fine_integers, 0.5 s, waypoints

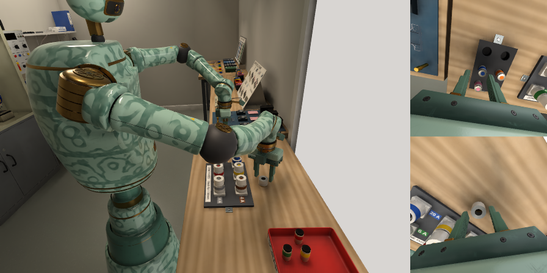R 535 -142 44, 0 0 -100, 67 -74 0, 46. L 479 199 83, 0 0 -100, -21 -98 0, 38. Base. Camera 234 -763 563, 13 88 -46, 98 -18 -6
53528,-14200,4387,29312,11230,50,4603,47880,19871,8333,31229,-3267,-35,3838,0,0,0

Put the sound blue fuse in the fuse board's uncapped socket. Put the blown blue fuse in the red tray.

50112,-7726,10648,29325,11237,10,4603,47729,18853,4854,31236,-3267,-46,3307,3,8,4
